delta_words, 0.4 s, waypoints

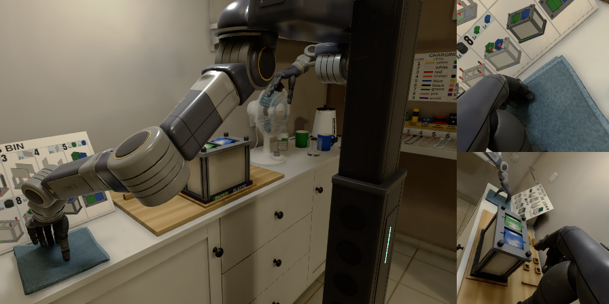R 206 94 1133, -28 95 -14, -85 -31 -43, 63, tips 15 -7 125, 15 100 125, 6 44 74, -10 40 66, -21 39 60. L -440 418 613, 1 100 0, 70 0 -71, 82, tips 15 3 124, 21 -94 125, 4 -95 125, -12 -95 122, -28 -95 106. Base. Camera 449, -1 27 96, 100 2 0

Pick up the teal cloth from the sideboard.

R right 0 tipaway 0 close 1t500500500i500500500m500500500r500500500l501499499 L down 11 tipaway 0 close 2t500498500i501500500m500501500r500500500l500500500 B500500500
